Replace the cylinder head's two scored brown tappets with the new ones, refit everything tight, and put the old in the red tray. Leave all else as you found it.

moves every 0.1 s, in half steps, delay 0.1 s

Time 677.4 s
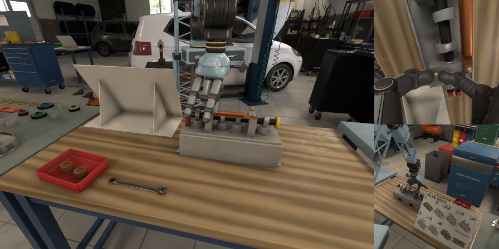C528 R519560395499600501451500413007t500483658i530621660m500513660r470622660e519402469

R501502502503562500500i500496503r500495503
R500502500502540499500t500506497i500495503m500491496r500495504
R498502501500516500500i500496503m500490495r500495504
Rt500507497i500496503r500496503
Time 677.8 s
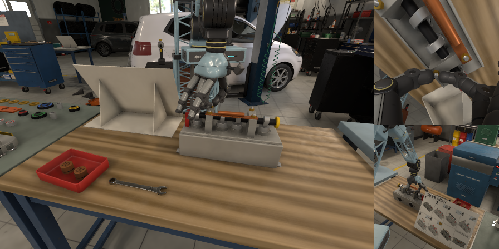C528 R520560395499600502422501438007t500483658i530616664m500514660r470615664e524402469

Rt500507496i500497503m500489494r500496503
Rt500506497i500498502m500491496r500498501
Rt500502499i500500499m500497499r500501499
Rt500499500i500501498m500501500r500502498
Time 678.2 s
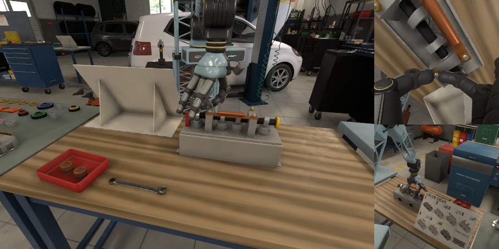C528 R520560395499600502421500439007t500483658i530612667m500514660r470611667e524402469

Ri500502498
R500500503t500498500
R501486502m500502500r500501500e491492508
R503470500t500496500m500504500e492486518
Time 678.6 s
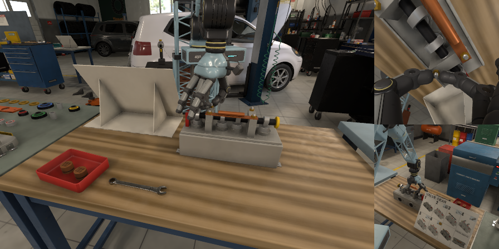C528 R519560396499600502421500439009t500482658i530613666m500515660r470613666e524402469

R503456500t500494500i500504498m500507500r500504498e498480525
R508452503t500491500i500507495m500509500r500507495
R519442507t500490500i500508494m500510500r500507494
R528434511t500488502i500506495m500511500r500506495
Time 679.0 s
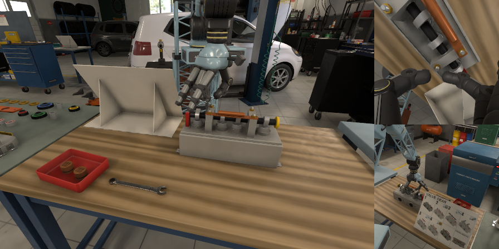C528 R520552396499600502421500439021t500477658i530617663m500521660r470618663e523398474

R539420514t500488502i500505496m500511502r500505496
R546412516t500488507m500512507
R548408519t500491507m500509508
R549414521t500495505m500506506
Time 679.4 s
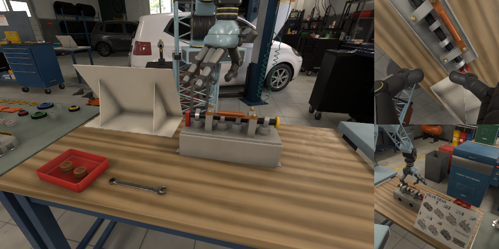C528 R528537398499600501421500439048t500463661i530624657m500535663r470624658e526391485

R540432516
R529454509
R514478504t500499501
Rt500500499
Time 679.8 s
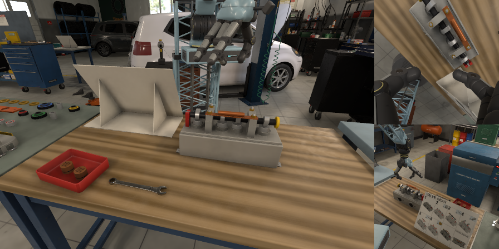C528 R536522402498600501421500439060t500458667i530625657m500541669r470625657e529386495

Rt500500499
R500500500
hold
hold
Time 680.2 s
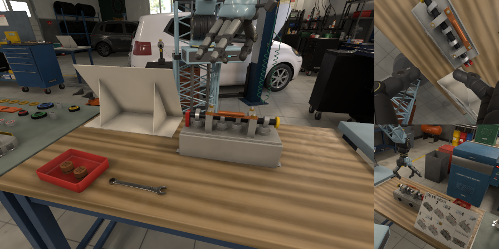C528 R536521402499600502421500439060t500458667i530625657m500541669r470625657e529386496

hold
hold
hold
hold
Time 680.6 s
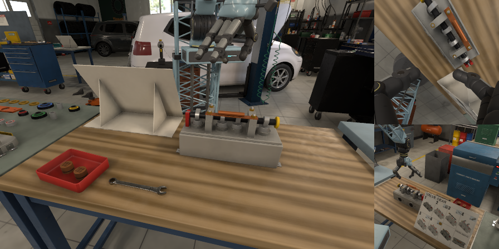C528 R536521402499600502421500439060t500458666i530625657m500541669r470625657e529386496

hold
hold
hold
hold
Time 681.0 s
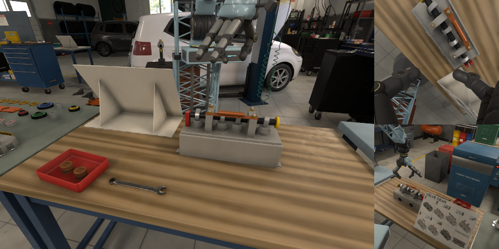C528 R536521402499600502421500439060t500458666i530625657m500541669r470625657e529386496

done
